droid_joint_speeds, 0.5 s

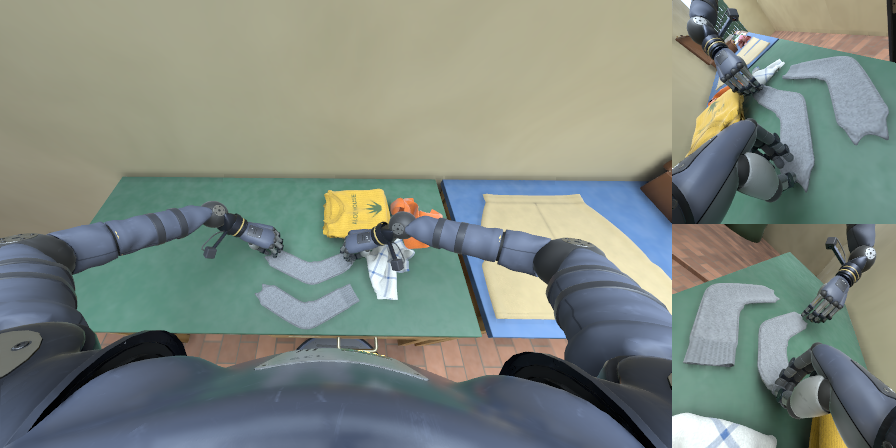R joints 51 35 -91 91 89 -36 -51, 416 -38 842, 0 7 -100, -2 100 7, 0, tips 16 45 122, 20 58 126, 4 55 124, -13 52 122, -28 54 110. L joints 49 56 -88 84 118 -46 -91, 422 239 837, -1 -6 -100, 7 100 -6, 12, tips 14 -33 124, 22 -61 127, 4 -59 125, -12 -59 121, -27 -61 109. Torso joints 832. Base. Head 3 58. Camera 119 4 1529, 53 3 -85, 5 -100 0

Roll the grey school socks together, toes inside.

[0.00, 0.00, 0.00, 0.00, 0.00, 0.00, 0.00, 1.00, 0.000, 0.000, 0.000, 0.000, 0.000, 0.000, 0.000, 0.000, 0.000, 0.000, 0.000, 0.000, 0.000, 0.000, 0.000, 0.03, -0.10, -0.02, -0.05, -0.07, -0.12, -0.09, 0.66, 0.000, 0.018, 0.000, 0.000, -0.015, -0.004, 0.000, -0.019, 0.000, 0.000, -0.019, 0.000, 0.000, -0.022, 0.000, 0.000, 0.000, 0.000, 0.000, 0.00, 0.00]
